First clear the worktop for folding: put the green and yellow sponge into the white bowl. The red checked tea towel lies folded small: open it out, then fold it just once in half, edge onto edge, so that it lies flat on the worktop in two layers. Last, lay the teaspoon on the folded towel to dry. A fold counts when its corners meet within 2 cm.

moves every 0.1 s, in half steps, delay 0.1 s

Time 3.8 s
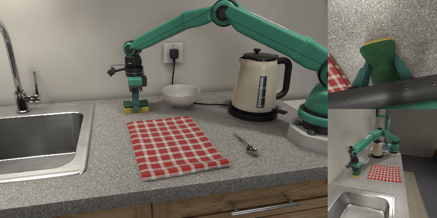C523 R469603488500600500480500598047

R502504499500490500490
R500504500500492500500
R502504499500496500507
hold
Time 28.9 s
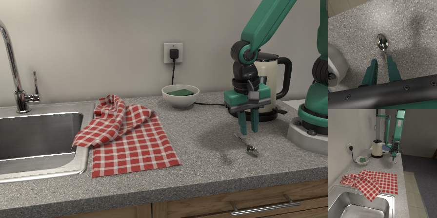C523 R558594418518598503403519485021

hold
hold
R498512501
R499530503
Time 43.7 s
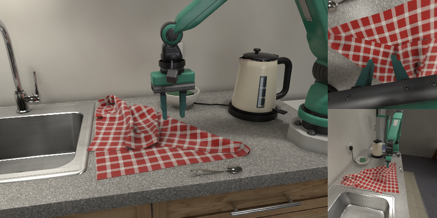C523 R501584421503600500402503479039

R410520505
hold
hold
hold
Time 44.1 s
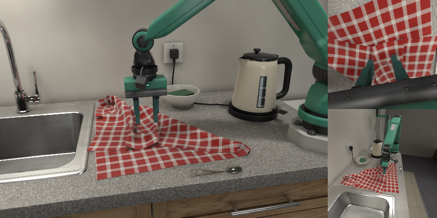C523 R484587422501600500402501480039

hold
R500536496500498500500
R499572494500494500500
R502594495
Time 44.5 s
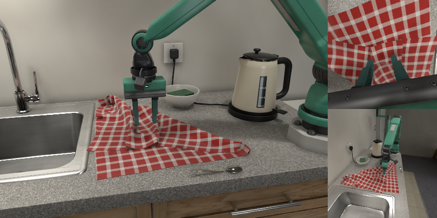C523 R484592422500600500402500479039

R501586497
R502562499
R500540500
R500518500500498500500
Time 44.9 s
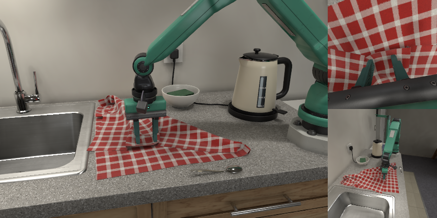C523 R484603422500600500403500478039

R500508500500496500490
R500502500500496500490
R500502500500496500490
R500502500500494500490
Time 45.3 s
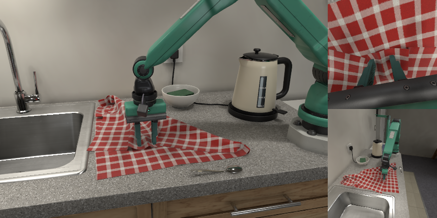C523 R484605421501600500403501476029

R500502500501492502490
R500502500501490502490
R500502500500490500490
R500502500500492500490
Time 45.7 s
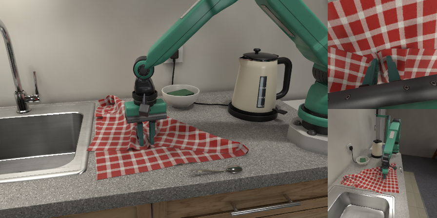C523 R484605421500600500404500471012

R500502500500492500494
R500502500500494500495
hold
hold
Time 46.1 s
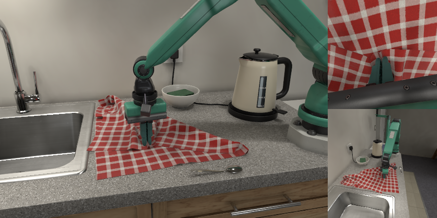C523 R484605421500600500406500467002

hold
R504482505
R509464511
R513446514
R516444515
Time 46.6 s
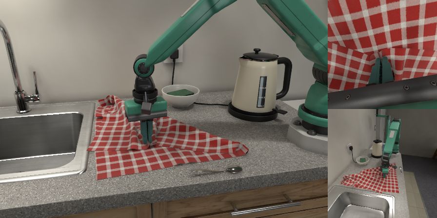C523 R485602422500600500406500467002

R510458508
hold
hold
hold
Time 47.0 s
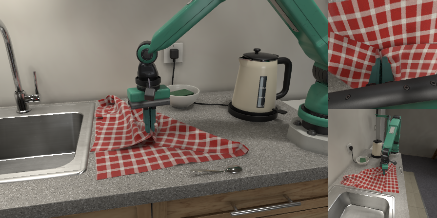C523 R487595424500600500406500467002

hold
R522468525
R546436547501500502500
R563408568
R570402572
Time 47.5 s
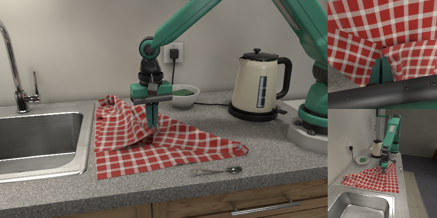C523 R491589429500600500406500467002

R570402574501500502500
R572402573
R571402571
R571402571
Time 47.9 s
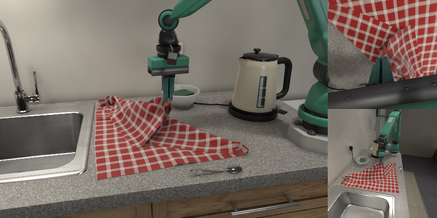C523 R502574439498600500406498467002

R571406575501500502500
R572416582
R572444592
R571478604
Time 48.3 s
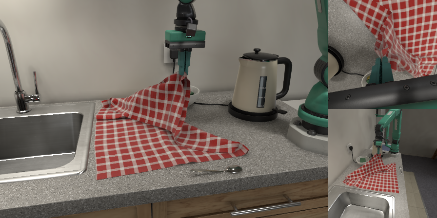C523 R514558452497600501406498467002

R566516613502500499500
R559542616503500501500
R556558615
R554564616503500501500
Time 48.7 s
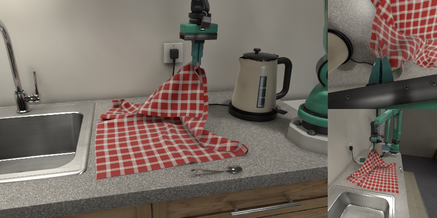C523 R526559473497600502406498467002

R552568615503500501500
R549572614503500501500
R543580610503500501500
R534590605503500501500
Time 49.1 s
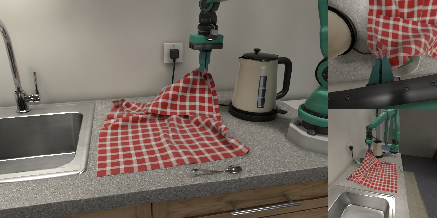C523 R534568489497600503406498467002

R520604594503500501500
R508612582
R501608565503500501500
R498594554
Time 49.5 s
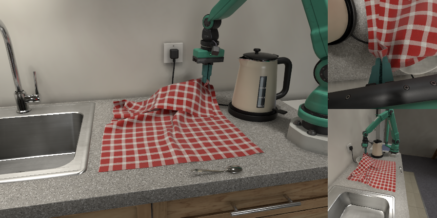C523 R538587507497600504406498467002

R497578543503500503500
R496566535
R497544523
hold
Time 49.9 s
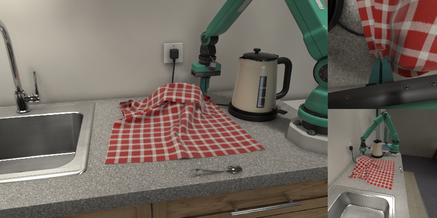C523 R538599514496600505406497467002

hold
hold
hold
R500500500500500500527
R500498500
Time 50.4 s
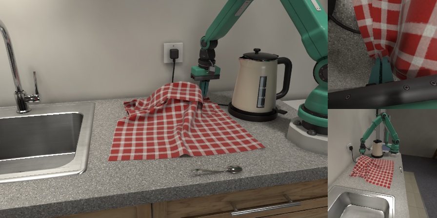C523 R538602515495600505406497467002

R500496500
R503492501
R505486502
R507460501
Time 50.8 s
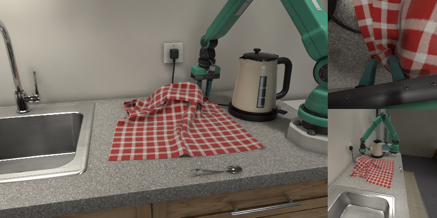C523 R538601515495600505406497467029

R504430500
R503408501
R502398499500500500536
R498398490
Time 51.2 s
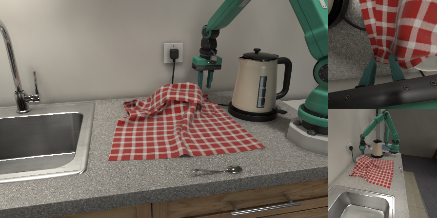C523 R539590516495600506406497467029

R493402475497502499540
R477418440497504499540
R462438410497506499538
R450458384497506499500
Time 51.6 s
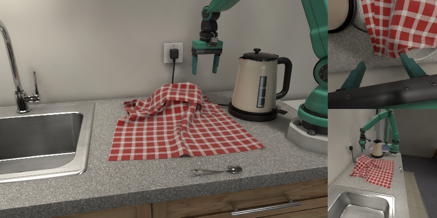C523 R537574510496600505405497468090

R444470376496508500500
R442480375
R439490374497508499500
R436500373497506499500
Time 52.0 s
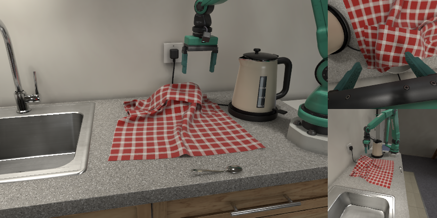C523 R526569487496600503404497472100

R434508374497508499500
R433516376497508499500
R432522377497508499500
R432528379497506499500
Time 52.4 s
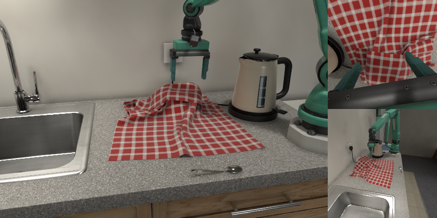C523 R515570466497600501403497477100

R431534380497506499500
R433540381499506498500
R432546384499508498500
R435552385499508498500
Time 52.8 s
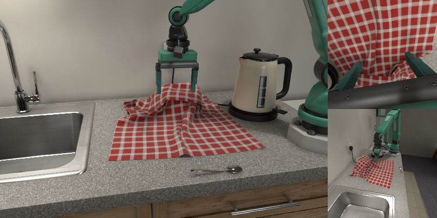C523 R504576446498600500402498481100

R434556387499508498500
R437564390499506498500
R441570393499506498500
R442576397500506500500
